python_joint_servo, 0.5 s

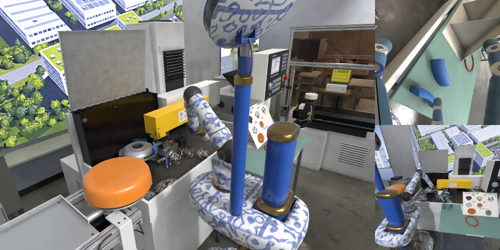R joints 12 45 -23 111 97 -37 27, 400 -426 249, -12 -83 -55, -89 -15 42, 142, tips 0 -82 147, 71 41 147, -71 41 147. Torso joints 558. Base. Camera -376 817 947, 59 -71 -38, -78 -63 -4
arm.servo_j([0.206, 0.790, -0.404, 1.940, 1.688, -0.647, 0.470])
arm.gripper.move(0.142)
arm.move_thumb(0.000, -0.082, 0.147)
arm.move_index(0.071, 0.041, 0.147)
arm.move_middle(-0.071, 0.041, 0.147)
torso.move(0.558)
base.move(0.000, 0.000, 0.000)

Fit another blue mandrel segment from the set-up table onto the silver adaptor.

arm.servo_j([0.361, 0.863, -0.418, 1.866, 1.874, -0.714, 0.413])
arm.move_thumb(0.000, -0.081, 0.147)
